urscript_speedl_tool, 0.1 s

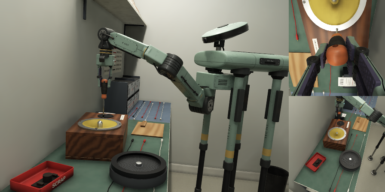R -196 142 1251, 0 100 -1, -100 0 9, 31. Base. Camera 462, 1 15 99, 100 -7 0

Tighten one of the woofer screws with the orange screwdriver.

speedl(in_tool([0.000, 0.000, 0.000, -0.02, -0.01, 1.93]), a=5)
rq_move(255)
set_base([0.000, 0.000, 0.00])
